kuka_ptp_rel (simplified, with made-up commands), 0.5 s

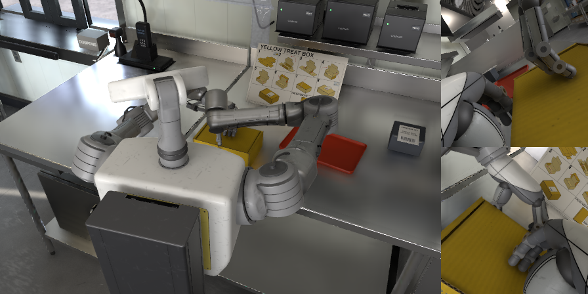R joints 82 32 -83 116 52 -92 112, 590 34 93, -9 2 -100, 98 -16 -9, 58, tips 12 13 134, 25 86 135, 6 88 134, -11 89 131. L joints 62 25 -35 55 110 -78 -66, 724 33 46, -12 -40 -91, 4 91 -41, 53, tips 13 -16 134, 25 -86 136, 6 -86 135, -11 -86 131. Torso joints 734. Base. Camera -537 -280 973, 75 22 -62, 27 -96 -1

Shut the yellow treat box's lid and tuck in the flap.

R: PTP_REL {A1 0.23, A2 0.17, A3 0.21, A4 0.44, A5 -0.30, A6 -0.24, A7 0.22}
R: GRIP(64.9)
R: SET_index({index_x -0.1, index_y 3.4, index_z -0.5})
R: SET_middle({middle_x 0.1, middle_y 1.3, middle_z 0.7})
L: PTP_REL {A1 -0.03, A2 0.05, A3 0.00, A4 0.13, A5 0.00, A6 0.03, A7 0.07}
L: SET_thumb({thumb_x 0.1, thumb_y 1.4, thumb_z 0.0})
L: SET_index({index_x -0.4, index_y 1.0, index_z 0.0})
